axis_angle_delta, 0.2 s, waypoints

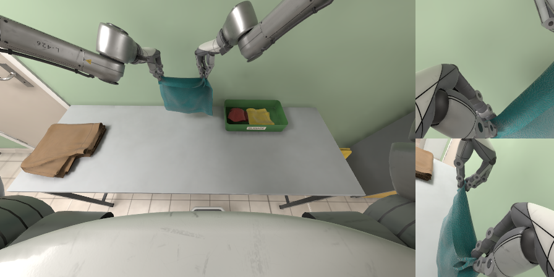R 681 20 1142, 4 7 -100, 52 85 8, 0, tips 17 42 135, 27 55 136, 6 50 134, -11 51 131. L 683 213 1134, 17 -4 -98, -96 20 -18, 1, tips 16 -37 135, 24 -53 135, 8 -55 137, -12 -52 132. Base. Head 0 57. Camera 125 6 1496, 54 0 -84, 0 -100 0

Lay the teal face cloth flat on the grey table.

right position: 0.1 -0.2 -0.1; rotation: 0.92 0.36 0.18 0.1; thumb: 0.3 2.3 -0.9; index: -0.6 -1.4 -0.6; middle: 0.0 -0.2 -0.1; ring: 0.0 0.1 0.0
left position: 0.1 -0.2 0.0; rotation: 0.75 0.45 0.49 0.2; gripper: 0.0; thumb: 0.3 -2.5 -0.9; index: -0.2 1.2 -0.5; middle: -0.1 0.9 -0.4; ring: 0.0 0.0 0.0
base: 0.0 -0.1 -0.1
head: 0.1 0.0
